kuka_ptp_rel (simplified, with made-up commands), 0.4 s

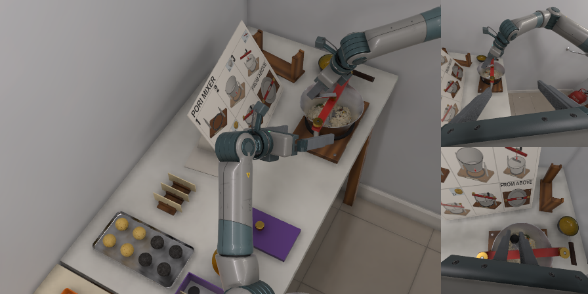R joints 103 41 -115 91 79 -56 -126, 765 -283 161, 42 2 -91, 3 -100 -1, 22. L joints 65 26 -42 94 -74 81 -11, 610 -12 333, -14 -84 -52, -92 -8 39, 128. Torso joints 714. Base. Camera 130 751 1448, 44 -43 -79, -74 -67 -5

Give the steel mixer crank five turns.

R: PTP_REL {A1 1.84, A2 8.09, A3 -1.49, A4 3.83, A5 0.25, A6 0.90, A7 -4.73}
R: GRIP(18.0)
L: PTP_REL {A1 0.02, A2 0.13, A3 0.07, A4 0.36, A5 0.03, A6 -0.04, A7 0.24}
SET_base({forward 0.0, left 0.1, turn_left 0.06})
